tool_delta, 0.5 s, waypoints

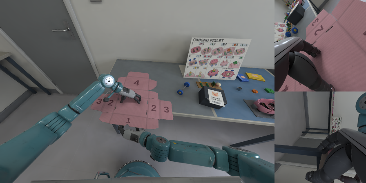R -45 543 189, -16 66 73, -98 -18 -6, 59, tips 15 10 124, 21 84 125, 5 84 125. L -46 510 342, 3 100 8, -100 3 0, 96, tips 15 14 123, 21 -105 124, 4 -105 125. Base. Camera 1284, 0 76 65, 100 0 0

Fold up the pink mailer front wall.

R435509484510501491501t500500500i500500500m498500500 L501502509498501500500t500497501i500498499m499498501 B500500500
